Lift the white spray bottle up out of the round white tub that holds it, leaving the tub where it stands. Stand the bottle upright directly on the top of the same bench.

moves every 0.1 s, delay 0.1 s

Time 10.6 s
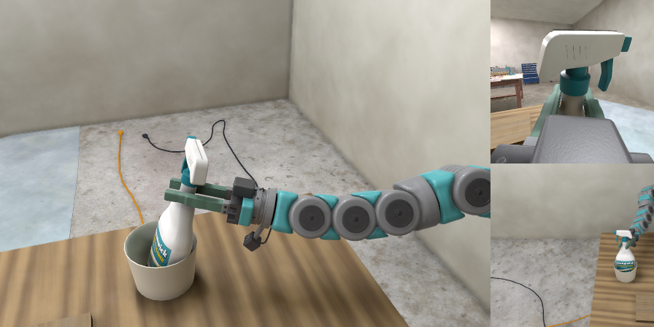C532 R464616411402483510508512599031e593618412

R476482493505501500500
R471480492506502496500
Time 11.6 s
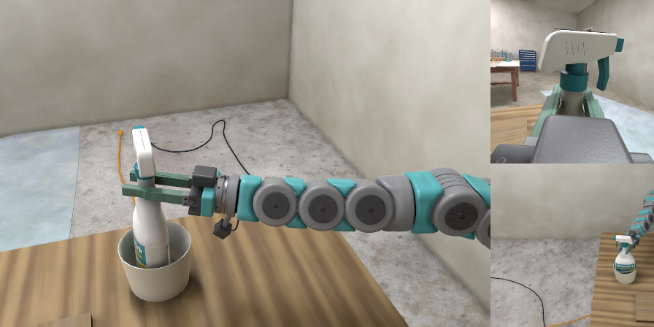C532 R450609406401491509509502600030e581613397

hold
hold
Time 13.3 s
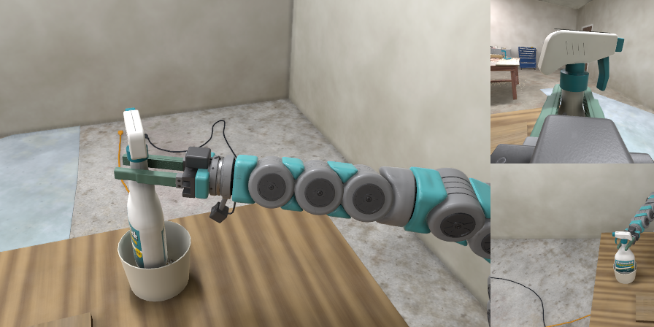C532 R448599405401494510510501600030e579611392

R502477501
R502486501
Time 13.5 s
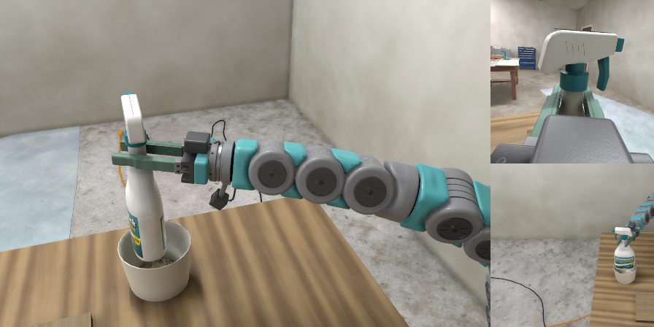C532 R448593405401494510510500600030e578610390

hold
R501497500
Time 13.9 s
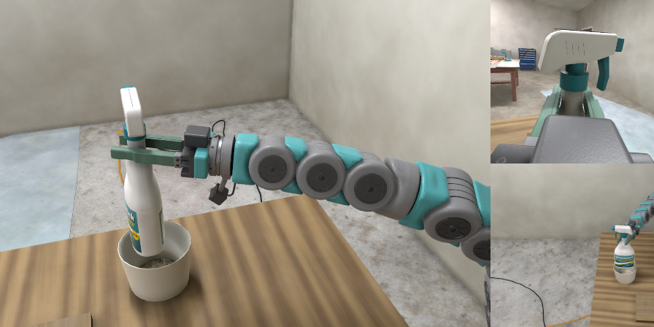C532 R448592405401493509509500600030e577609390

R508498504
R514498507499501500500
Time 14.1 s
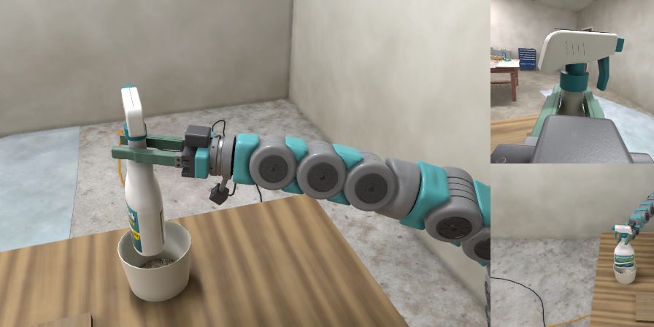C532 R449592406401493509509500600030e578609391

R525498513499502499500
R534497517499503499500
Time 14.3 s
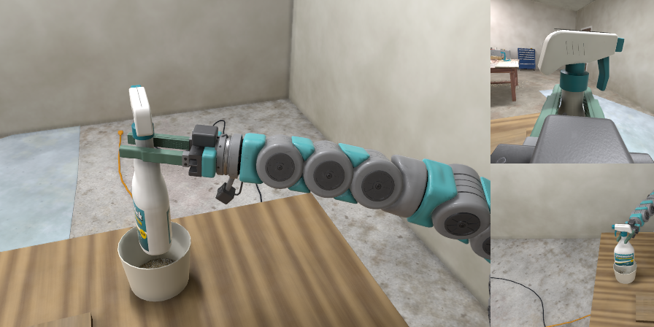C532 R452592407401494510510501599030e580608391

R541497520499504500500
R544499523499505500500
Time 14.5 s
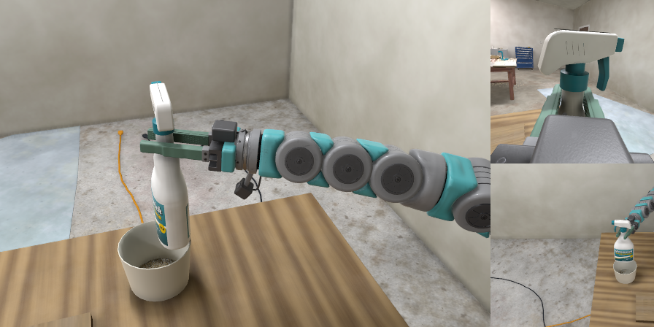C532 R460592411401495513513501599030e588606392

R546500523499505499500
R543505522499505499500
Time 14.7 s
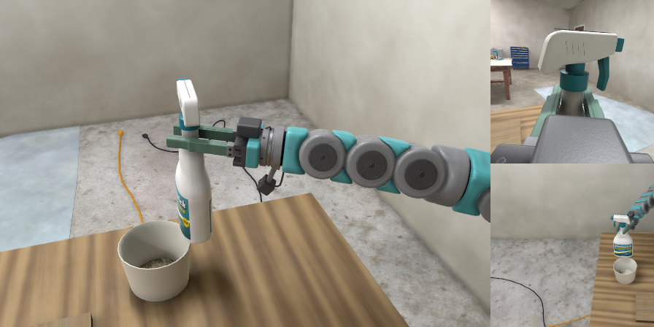C532 R470592416401495516516501599030e597604393

R532520517
R519532512499502500500
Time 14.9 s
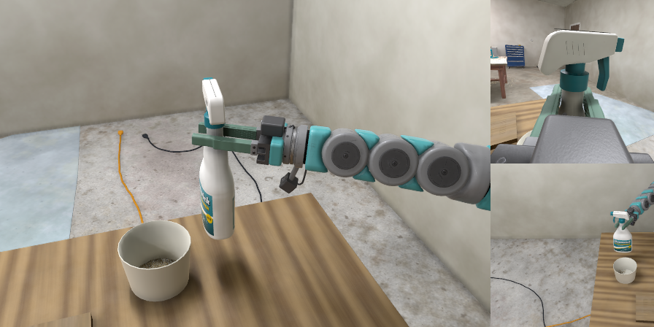C532 R480595420402495519519501598030e606603394

R508541506
R503539502
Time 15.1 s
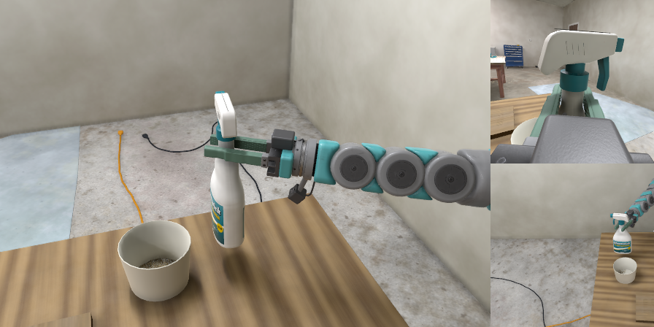C532 R482603422402495520520502598030e611605397

R501531500
R501524500
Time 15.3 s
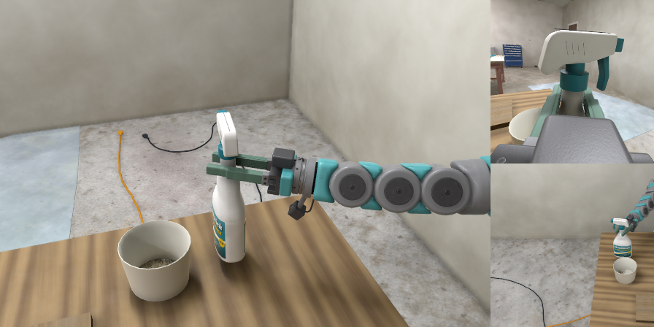C532 R483614422402495520520502598030e612608401

R502514501
R501509501
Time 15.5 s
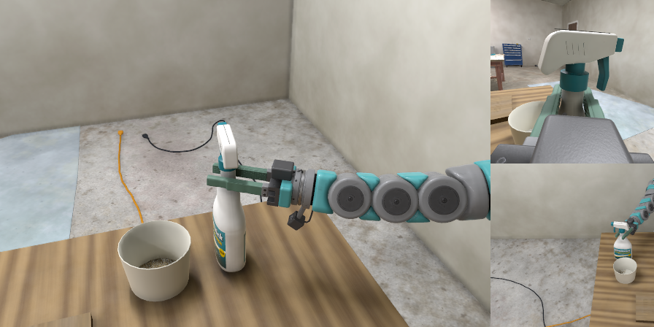C532 R483617422402495520520502598030e612609402

hold
R500502501
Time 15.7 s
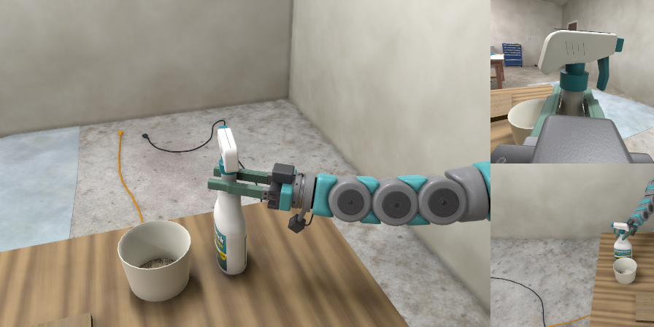C532 R483618422402495520520502598030e612610403

hold
hold
R500499501500500500500
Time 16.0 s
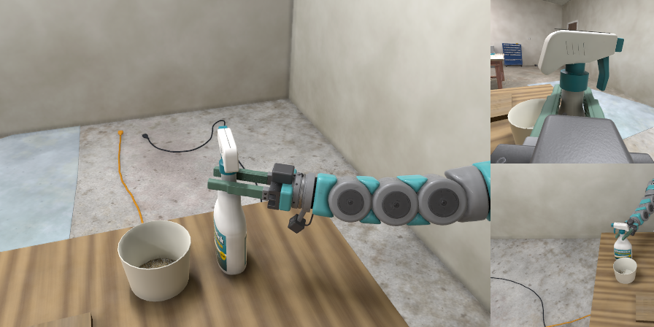C532 R483618422402495520520502598030e611610403

hold
hold
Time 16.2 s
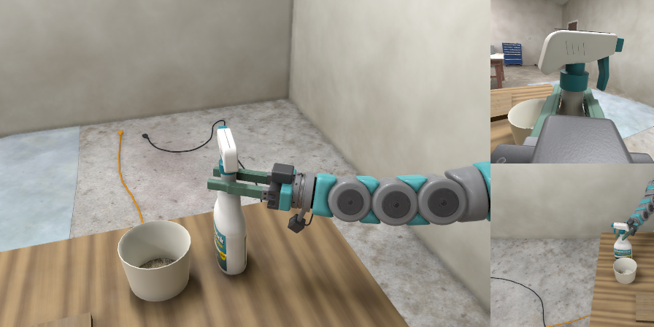C532 R483618422402495520520502598030e611610403

hold
R501498501
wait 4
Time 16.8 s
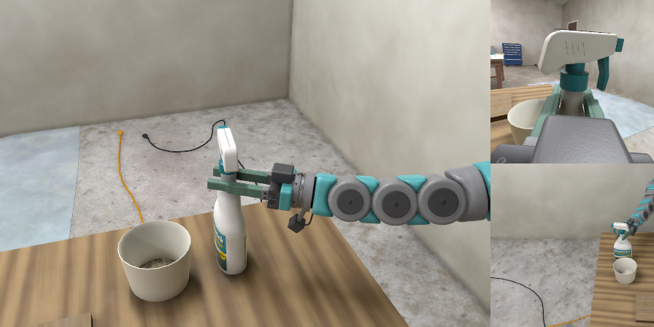C532 R483618422402495520520502598030e611610403

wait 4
R501500501500500500513
R501501501
R500502501
R500502501
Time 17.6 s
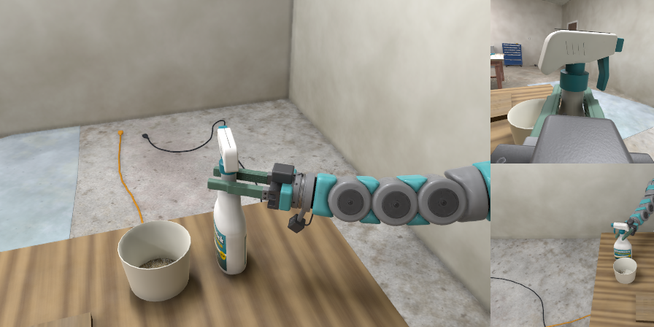C532 R483618422402495520520502598033e611610403

hold
hold
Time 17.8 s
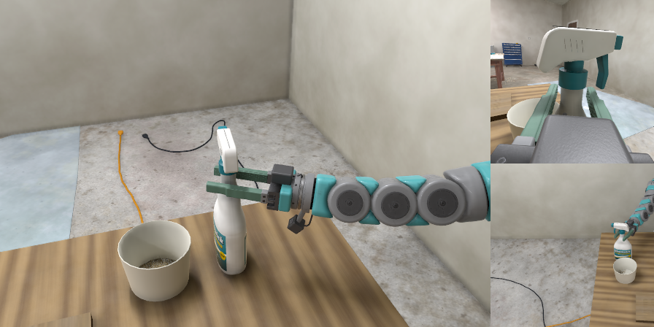C532 R483618422402495520520502598043e611610403

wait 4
R500500500
hold
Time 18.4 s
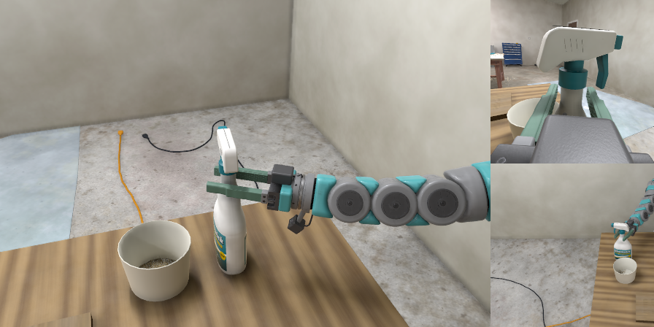C532 R483619422402495520520502598043e611610403

hold
R501499500
hold
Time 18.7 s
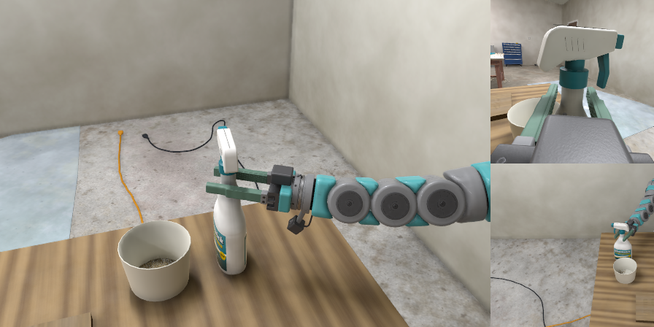C532 R483619422402495520520502598043e611610403

R501499500500500500536
R505499500
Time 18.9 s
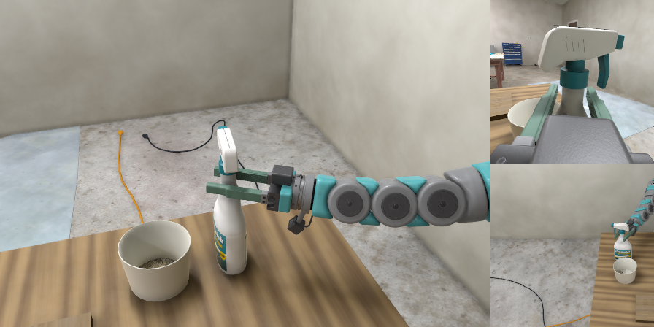C532 R483619421402495520520502598043e611610403

R511499499
R520499497
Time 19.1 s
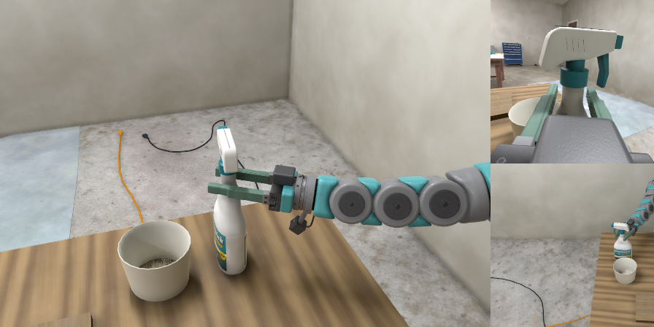C532 R484619421402495520520502598043e612610403

R527499495
R534498494
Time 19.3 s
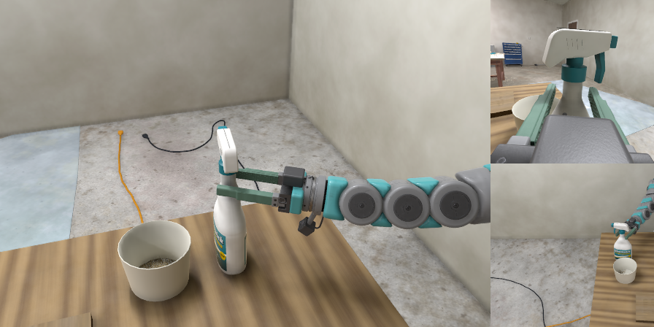C532 R489619420402495520520502598054e616610402

R538499493
R535500493
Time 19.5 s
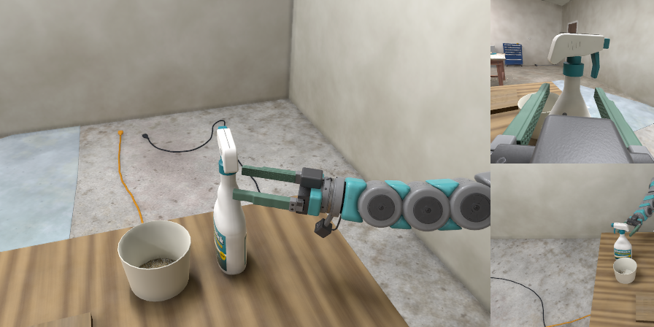C532 R499619418402495520520502598077e627610400

R530499495
R521501497
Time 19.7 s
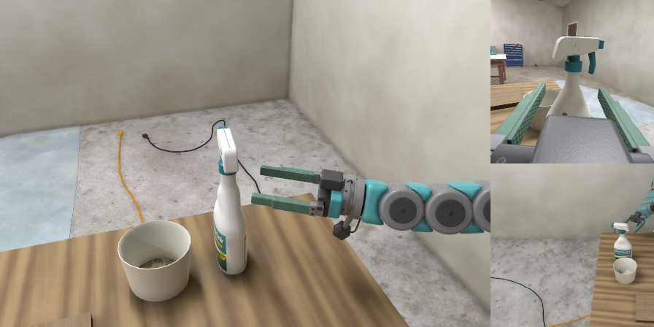C532 R505618417402495520520502598079e631610399

R513499498
R506499499
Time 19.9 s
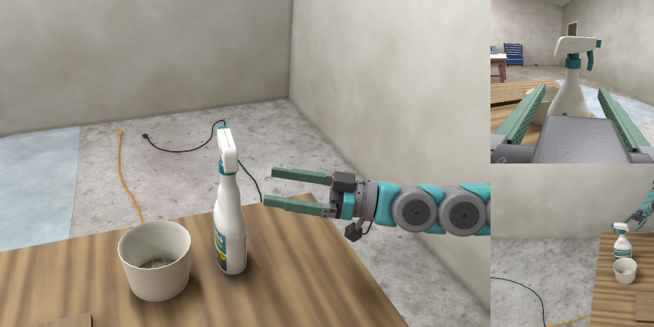C532 R509618416402495520520502598079e636610397

hold
hold
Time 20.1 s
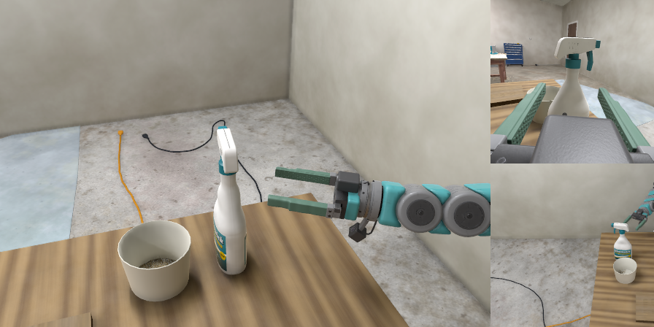C532 R510618416402495520520502598079e638610396

hold
hold
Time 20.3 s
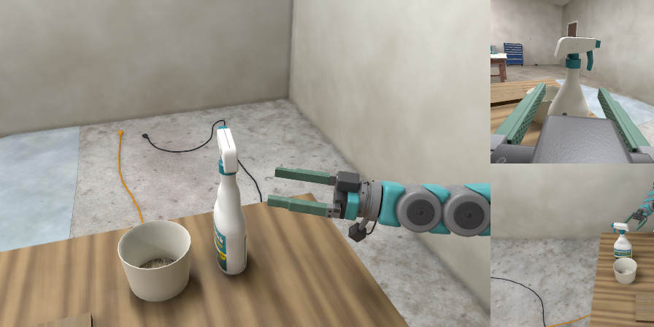C532 R510618416402495520520502598079e638610396

R499500501
hold
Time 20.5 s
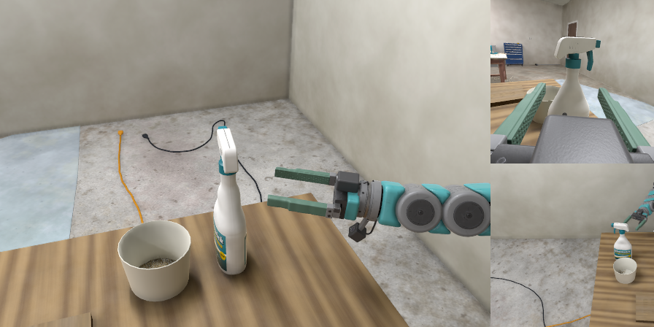C532 R510618416402495520520502598079e638610396

hold
hold
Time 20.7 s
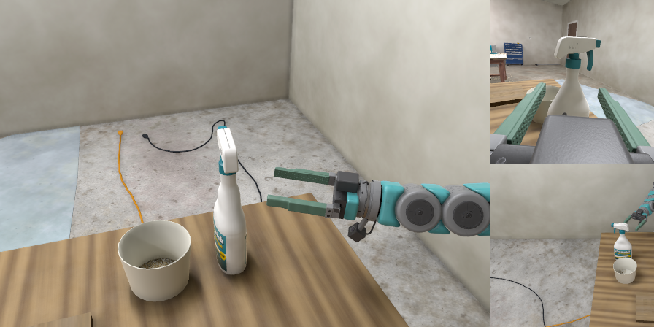C532 R510618416402495520520502598079e638610397

hold
hold
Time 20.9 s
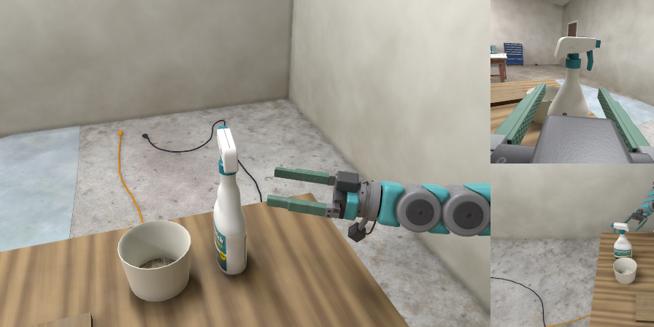C532 R510618416402495520520502598079e638610397

done
